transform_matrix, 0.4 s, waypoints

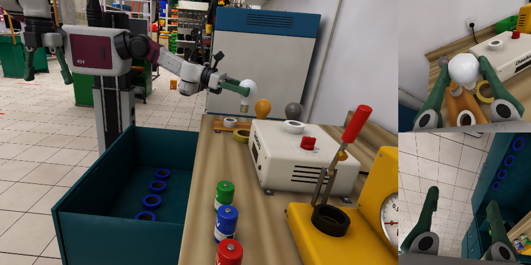R 521 76 446, 0 0 -100, 0 100 0, 100. L 392 655 438, 33 93 -16, 94 -34 -3, 56. Camera 1170 534 594, -92 -3 -39, -6 100 7
right matrix: -1.000 0.000 -0.001 0.521 0.000 1.000 -0.001 0.076 0.001 -0.001 -1.000 0.446; gripper: 0.100
left matrix: 0.079 0.941 0.328 0.392 0.139 -0.337 0.931 0.655 0.987 -0.028 -0.157 0.438; gripper: 0.056

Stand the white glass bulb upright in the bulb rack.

right matrix: -1.000 0.000 0.001 0.521 0.000 1.000 0.000 0.076 -0.001 0.000 -1.000 0.446
left matrix: 0.036 0.970 0.240 0.341 0.156 -0.243 0.958 0.623 0.987 0.003 -0.160 0.411; gripper: 0.052
